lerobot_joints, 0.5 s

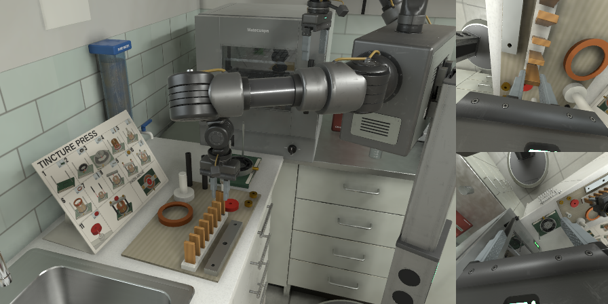R joints 141 7 -88 119 -67 47 -147, 317 -21 1386, 0 0 -100, 0 100 0, 110. L joints 92 50 -118 119 -66 -11 83, 417 337 1006, 0 0 -100, 96 28 0, 27. Torso joints 909. Base. Camera -175 1094 1650, 53 -71 -46, -80 -60 0
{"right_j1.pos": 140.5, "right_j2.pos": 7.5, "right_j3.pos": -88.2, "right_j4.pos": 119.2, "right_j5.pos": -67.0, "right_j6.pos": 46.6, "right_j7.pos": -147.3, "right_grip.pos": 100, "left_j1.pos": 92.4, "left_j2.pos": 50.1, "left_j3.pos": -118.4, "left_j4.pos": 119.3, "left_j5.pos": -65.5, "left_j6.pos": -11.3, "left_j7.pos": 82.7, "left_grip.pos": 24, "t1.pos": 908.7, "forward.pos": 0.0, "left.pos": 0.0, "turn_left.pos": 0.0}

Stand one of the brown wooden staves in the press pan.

{"right_j1.pos": 140.0, "right_j2.pos": 7.5, "right_j3.pos": -88.3, "right_j4.pos": 119.7, "right_j5.pos": -66.8, "right_j6.pos": 46.0, "right_j7.pos": -146.9, "right_grip.pos": 100, "left_j1.pos": 96.5, "left_j2.pos": 42.2, "left_j3.pos": -115.7, "left_j4.pos": 125.5, "left_j5.pos": -69.5, "left_j6.pos": -8.2, "left_j7.pos": 97.6, "left_grip.pos": 0, "t1.pos": 912.5, "forward.pos": 0.0, "left.pos": 0.0, "turn_left.pos": 0.0}
